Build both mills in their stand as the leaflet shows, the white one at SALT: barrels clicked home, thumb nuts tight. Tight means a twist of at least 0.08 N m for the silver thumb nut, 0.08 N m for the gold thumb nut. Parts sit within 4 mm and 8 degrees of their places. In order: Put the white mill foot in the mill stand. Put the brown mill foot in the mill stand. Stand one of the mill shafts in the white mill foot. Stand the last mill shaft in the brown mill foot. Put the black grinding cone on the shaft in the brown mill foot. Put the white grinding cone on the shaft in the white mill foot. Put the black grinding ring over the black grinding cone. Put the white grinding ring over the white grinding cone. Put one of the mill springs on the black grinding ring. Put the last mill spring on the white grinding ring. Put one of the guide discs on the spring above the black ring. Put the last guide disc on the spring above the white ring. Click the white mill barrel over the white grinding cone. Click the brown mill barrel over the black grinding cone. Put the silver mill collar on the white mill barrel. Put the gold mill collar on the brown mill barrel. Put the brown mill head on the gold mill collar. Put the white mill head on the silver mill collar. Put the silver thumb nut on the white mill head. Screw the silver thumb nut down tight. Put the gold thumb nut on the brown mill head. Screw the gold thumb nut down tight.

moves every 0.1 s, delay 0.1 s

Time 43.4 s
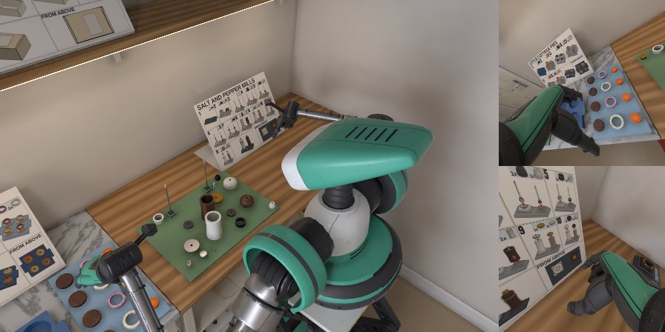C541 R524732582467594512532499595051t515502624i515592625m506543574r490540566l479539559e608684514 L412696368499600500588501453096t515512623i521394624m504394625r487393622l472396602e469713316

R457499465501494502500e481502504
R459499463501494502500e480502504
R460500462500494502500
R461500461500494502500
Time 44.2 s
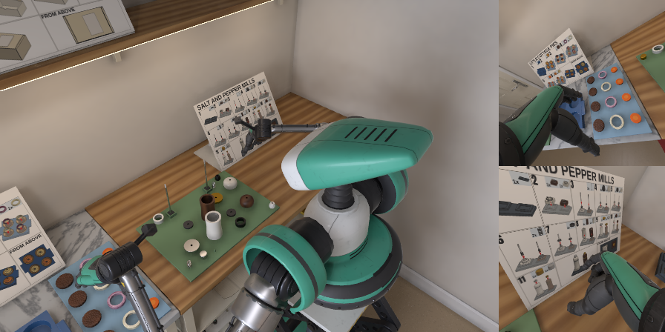C541 R490732550462592506515499599051t515502624i515592625m506543574r490540566l479539559e590688517 L412696368499600500588501453096t515512623i521394624m504394625r487393622l472396602e469713316

R466501456500494502500e472504498
R466502456499494501500e471505497
R467501456500494501500
R467501456500494502500
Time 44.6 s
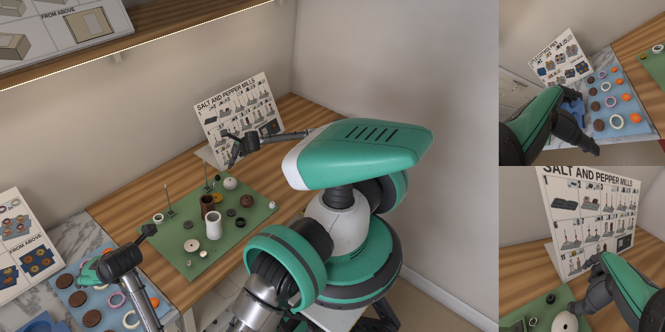C541 R476733531459591503507500600051t515502624i515592625m506543574r490540566l479539559e578690516 L412696368499600500588501453096t515512623i521394624m504394625r487393622l472396602e469713316

R468502456500495502500
R472501463500496502500e471503491
R479500472500496501500
R487499483
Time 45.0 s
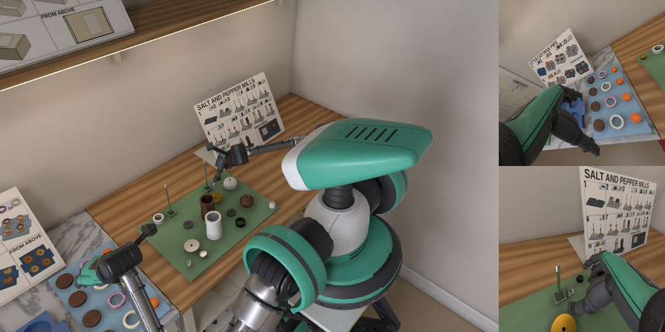C541 R462733513457590500500500600051t515502624i515592625m506543574r490540566l479539559e565692512 L412696368499600500588501453096t515512623i521394624m504394625r487393622l472396602e469713316

R495500492
hold
hold
hold
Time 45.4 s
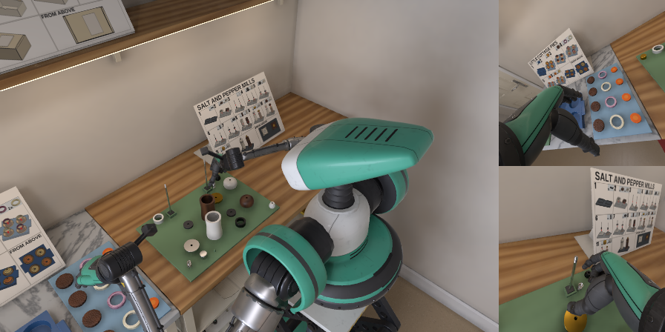C541 R459733509456590499498500600051t515502624i515592625m506543574r490540566l479539559e561693511 L412696368499600500588501453096t515512623i521394624m504394625r487393622l472396602e469713316

R500500500
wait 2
Rt500506500i500495500
Rt500512500i500489500
Rt500512500i500489500
Rt500511500i500489500
Rt500510500i500488500
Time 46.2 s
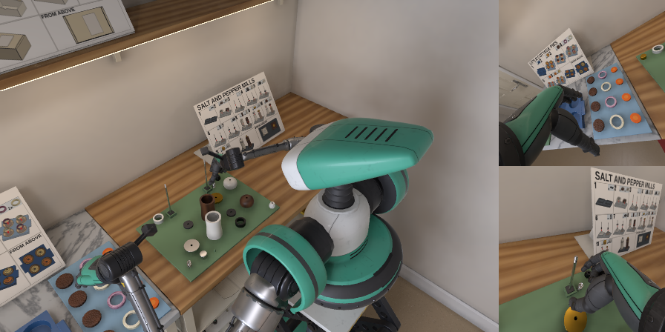C541 R459733509456590499498500600036t515512624i515582625m506543574r490540566l479539559e561693511 L412696368499600500588501453096t515512623i521394624m504394625r487393622l472396602e469713316

Rt500509500i500488500
Rt500509500i500494500
Rt500499500
Rt501507498i501489497m500500499r500500498l500500499
